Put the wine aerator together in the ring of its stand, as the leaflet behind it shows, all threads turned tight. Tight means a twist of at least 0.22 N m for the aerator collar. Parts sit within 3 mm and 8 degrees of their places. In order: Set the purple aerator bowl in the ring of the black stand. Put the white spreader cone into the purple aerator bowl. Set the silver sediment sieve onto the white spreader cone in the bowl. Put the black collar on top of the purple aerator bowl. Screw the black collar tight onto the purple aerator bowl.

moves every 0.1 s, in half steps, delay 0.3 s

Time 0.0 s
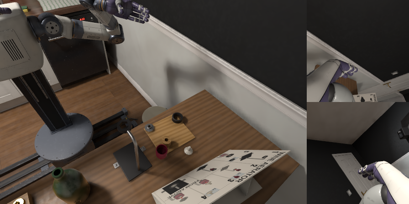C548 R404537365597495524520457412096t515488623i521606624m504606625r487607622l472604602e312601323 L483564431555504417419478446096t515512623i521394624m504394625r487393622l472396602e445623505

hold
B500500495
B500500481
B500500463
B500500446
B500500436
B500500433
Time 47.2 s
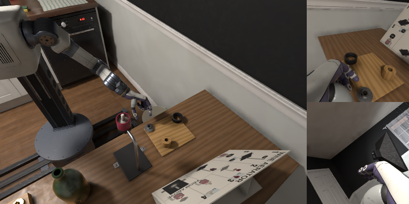C548 R375537343600495494493457410096t515488623i521606624m504606625r487607622l472604602e275600331 L490669386523574438406500465033t515487625i515420625m506457574r490460566l479461560e418664475

L510512497t500487500i500512500
L520526494
L525538490t500497500i500502500
L525542488t500493499i500506499m500500499r500500499l500500499
L517538487t500499499i500503499m500500501r499500500l500501500
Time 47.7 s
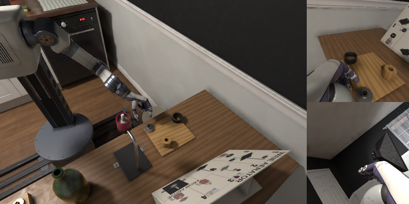C548 R375537343600495494493457410096t515488623i521606624m504606625r487607622l472604602e275601331 L492672385524574438406500465020t515478625i515428626m506457574r490460566l479461560e418665474

L511532487t500494499i500508499m500500499r500500499l500500499
L507526487t500499500i500501500m500500501r500500501l500500501
L505522490t500498500i500501500m500499500r501500500l500499500
L501514494t500498501i500502501m500500501r500500501l500500501
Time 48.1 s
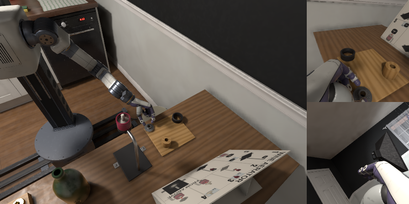C548 R375537343600495494493457410096t515488623i521606624m504606625r487607622l472604602e275601331 L496680382523574438406500465013t515473624i515434625m506457573r490460565l479461559e417666471

L500508498t500497500
Lt500496500i500504500
Lt499495500i500506500
hold
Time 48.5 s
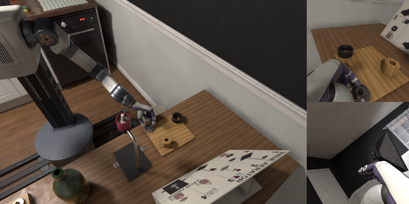C548 R375537344600495494493457410096t515488623i521606624m504606625r487607622l472604602e275601331 L497683381524574437406500465010t516471624i515435626m506457574r490460566l478461560e417667470

Lt499498499i500503499l501500499
Lt500494498i501507497m500500498r500500498l501500498
Lt501489496i502511496m500500497r500500497l501500497
L500500500t500490497m500500497r500500497
L500482498i501509498m500500497r500500497l501500497e512492505
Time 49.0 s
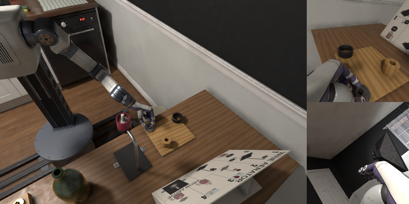C548 R375537344600495494493457410096t515488623i521606624m504606625r487607622l472604602e275601331 L497683381524574437406500465008t516470625i515437626m506457574r490460566l479461560e417667470

L500458498500502500500t500493498i501507498m500500497r500500497
L500428496t500497499i500504499m500500497r500500497l500500498
L497406492500504500500m500500497r500499498l500499498
L493396487500506500500l500499499e547474486
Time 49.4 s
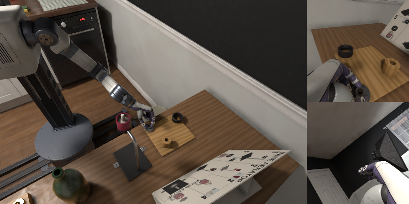C548 R375537343600495494493457410096t515488623i521606624m504606625r487607622l472604602e275601331 L497681381523574437406500465007t515469624i515437625m506457570r490460562l479461556e419665470

L492392483500506500500r500498499e553468481
L490394479500506500500e554466473
L488392475500508500500e555464467
L486394473500508502500e557460461
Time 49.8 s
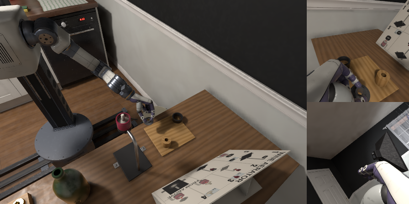C548 R375537343600495494493457410096t515488623i521606624m504606625r487607622l472604602e275601331 L495659378521574437405500468008t515470624i515437625m506456567r490459560l479460554e427661468

L485394471498508502500e555456457
L483396467498510500500e554452453
L481396464500510500500e554446449
L480400460500508500500e552440445
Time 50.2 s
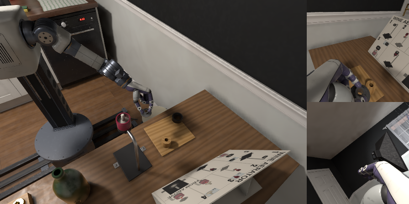C548 R375537343600495494492457410096t515488623i521606624m504606625r487607622l472604602e275601331 L493639374518574436404499472008t515470624i515437625m506456567r490458560l479460554e439652460

L478400458498508500500e547434442
L474406454498508500500
L471408448500508500500
L469416438500508500500t501494499i501505499
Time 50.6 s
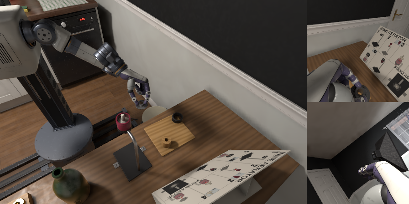C548 R375537343600495494492457410096t515488623i521606624m504606625r487607622l472604602e275601331 L489618366514574434402499478008t515470624i515437625m506456567r490458560l479460554e449640448

L464430431498508502500
L460468427498506502500t501493498i501506498m500499499r499500499l500499499
L462508431498506500500i501507498m500499498
L476534454r500499498l500499499
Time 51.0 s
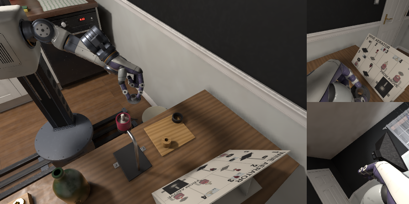C548 R375537344600495494492457410096t515488623i521606624m504606625r487607622l472604602e275601331 L483600354511574434401499483008t515470624i515437625m506456567r490458560l479460554e454628433

L490540481t500495499i500505499r500499499
L498526498t501496500i500504499m500500501r500500501
Ll501501501
L500500500m500501502
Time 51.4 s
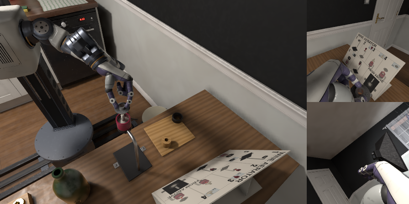C548 R375537343600495494492457410096t515488623i521606624m504606625r487607622l472604602e275601331 L476602342508574433401499487008t516469624i516437625m506455565r490458558l478459553e452630426

Ll500501501
L500502498t500495499i501505499r500500501l500500501
L498504500502500498500t500494498i501506498
L498508500504500496500t500493498i501507498m500499499r500500499l500500499
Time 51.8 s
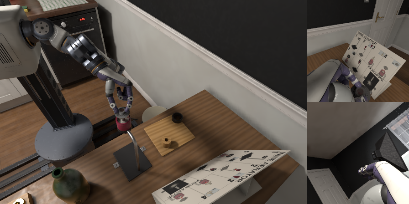C548 R375537343600495494493457410096t515488623i521606624m504606625r487607622l472604602e275601331 L476604343508573432401498487008t516470625i515437625m507456567r490458559l479460554e452631427

L498510500
L500510500
L500510500m500500499l501499499
L500510500
